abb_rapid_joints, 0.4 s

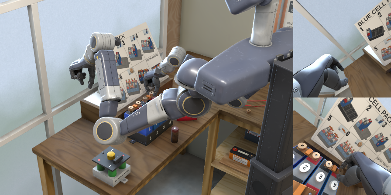R joints 1 41 -35 80 12 -79 18, 582 -11 147, 0 0 -100, 96 29 0, 7, tips 15 31 125, 16 61 126, 7 45 69, -10 42 61, -21 41 56. L joints 45 63 -38 96 33 -105 24, 547 334 324, 0 0 -100, -97 -26 0, 14, tips 15 -26 125, 15 -67 125, 6 -44 74, -10 -40 66, -22 -39 59. Torso joints 632. Base. Camera -666 954 1085, 68 -51 -52, -60 -80 1
T_ROB_R: MoveAbsJ [1.0,41.4,-34.5,80.2,12.1,-78.9,18.2], vmax, fine, tool0;
T_ROB_R: g_MoveTo 7.0;
T_ROB_R: Set_thumb [15.3,30.9,124.8];
T_ROB_R: Set_index [16.3,61.0,126.3];
T_ROB_R: Set_middle [6.8,44.7,69.3];
T_ROB_R: Set_ring [-10.0,42.0,61.4];
T_ROB_R: Set_little [-21.3,40.6,56.0];
T_ROB_L: MoveAbsJ [45.2,62.9,-38.3,95.7,33.3,-105.1,24.4], vmax, fine, tool0;
T_ROB_L: g_MoveTo 13.8;
T_ROB_L: Set_thumb [15.4,-26.5,124.6];
T_ROB_L: Set_index [15.3,-66.9,125.2];
T_ROB_L: Set_middle [6.5,-43.6,74.1];
T_ROB_L: Set_ring [-9.7,-40.0,65.8];
T_ROB_L: Set_little [-21.5,-38.8,59.4];
Set_torso [632.1];
Set_base [0.0,0.0,0.0];

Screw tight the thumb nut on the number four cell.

T_ROB_R: MoveAbsJ [1.0,41.4,-34.5,80.2,12.1,-79.0,18.3], vmax, fine, tool0;
T_ROB_R: g_MoveTo 13.8;
T_ROB_R: Set_thumb [14.6,25.7,123.9];
T_ROB_R: Set_index [17.1,64.5,125.7];
T_ROB_R: Set_middle [6.8,44.7,68.5];
T_ROB_R: Set_ring [-10.1,41.9,61.4];
T_ROB_R: Set_little [-20.9,40.6,56.2];
T_ROB_L: Set_thumb [15.5,-26.3,124.7];
T_ROB_L: Set_index [15.1,-66.8,125.1];
T_ROB_L: Set_middle [6.4,-43.6,73.8];
T_ROB_L: Set_ring [-9.7,-40.2,65.7];
T_ROB_L: Set_little [-21.1,-38.8,58.7];
Set_base [0.1,-0.2,0.0];
